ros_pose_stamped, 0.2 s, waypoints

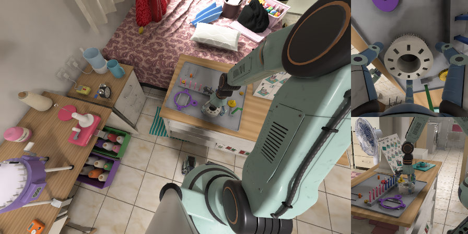R 396 84 42, 0 0 -100, 56 -83 0, 119, tips 0 -68 147, 58 34 147, -58 33 147. Base. Camera 26 225 704, 35 10 -93, 26 -96 0
pose: {position: {x: 0.3965, y: 0.0845, z: 0.0418}, orientation: {x: -0.956, y: -0.295, z: 0.001, w: 0.001}}
gripper: {position: 0.1187}
thumb: {thumb_x: 0.0000, thumb_y: -0.0676, thumb_z: 0.1468}
index: {index_x: 0.0582, index_y: 0.0336, index_z: 0.1468}
middle: {middle_x: -0.0582, middle_y: 0.0334, middle_z: 0.1470}
base: {forward: 0.0000, left: 0.0000, turn_left: 0.000}

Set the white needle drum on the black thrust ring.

pose: {position: {x: 0.3963, y: 0.0845, z: 0.0421}, orientation: {x: -0.956, y: -0.295, z: 0.001, w: 0.001}}
gripper: {position: 0.1088}
thumb: {thumb_x: 0.0000, thumb_y: -0.0606, thumb_z: 0.1468}
index: {index_x: 0.0542, index_y: 0.0316, index_z: 0.1468}
middle: {middle_x: -0.0552, middle_y: 0.0314, middle_z: 0.1470}
